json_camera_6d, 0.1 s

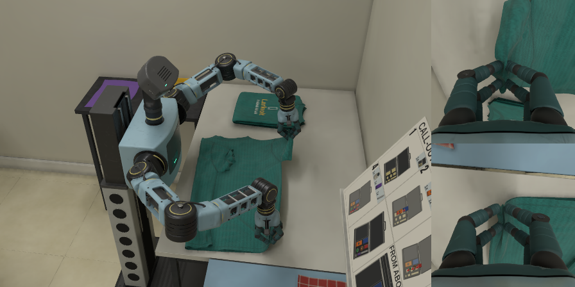R 187 325 1550, 15 80 59, -99 8 15, 3, tips 19 -10 129, 19 9 129, -19 8 129, -19 -8 128. L 310 -36 1874, 16 79 59, -98 9 15, 0, tips 19 8 128, 19 -8 129, -19 -8 129, -19 8 128. Base. Camera 1270, -3 -79 -61
{"right": {"position": [0.187, 0.325, 1.550], "rotation": [-0.074, 0.600, -0.797, -0.985, 0.080, 0.152], "gripper": 0.003, "thumb": [0.019, -0.010, 0.129], "index": [0.019, 0.009, 0.129], "middle": [-0.019, 0.008, 0.129], "ring": [-0.019, -0.008, 0.128]}, "left": {"position": [0.310, -0.036, 1.874], "rotation": [-0.071, 0.603, -0.795, -0.984, 0.087, 0.154], "gripper": 0.000, "thumb": [0.019, 0.008, 0.128], "index": [0.019, -0.008, 0.129], "middle": [-0.019, -0.008, 0.129], "ring": [-0.019, 0.008, 0.128]}, "base": [0.000, 0.000, 0.000]}

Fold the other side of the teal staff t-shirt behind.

{"right": {"position": [0.176, 0.321, 1.548], "rotation": [-0.074, 0.599, -0.797, -0.980, 0.103, 0.169], "gripper": 0.000, "thumb": [0.019, 0.012, 0.116], "index": [0.019, -0.022, 0.108], "middle": [-0.019, -0.023, 0.107], "ring": [-0.019, 0.022, 0.107]}, "left": {"position": [0.281, -0.052, 1.864], "rotation": [-0.073, 0.598, -0.798, -0.980, 0.107, 0.169], "gripper": 0.000, "thumb": [0.019, -0.012, 0.116], "index": [0.019, 0.023, 0.106], "middle": [-0.019, 0.023, 0.107], "ring": [-0.019, -0.022, 0.107]}, "base": [0.000, 0.000, 0.000]}
